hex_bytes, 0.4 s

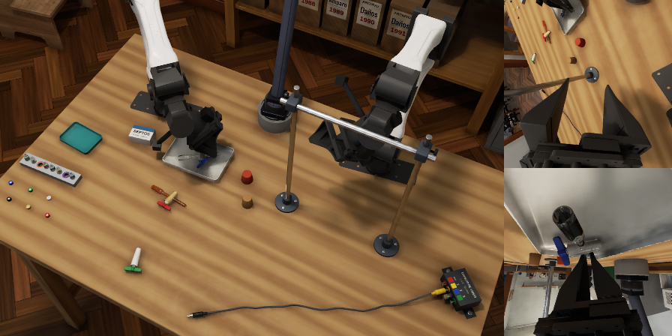R -107 1213 904, 67 74 -5, -11 17 98, 8. L 157 1059 826, -62 79 -1, 75 59 28, 60. Camera 2013, 0 82 58, 100 0 0

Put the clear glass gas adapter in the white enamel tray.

800800800800800800AA9800800800800800800336
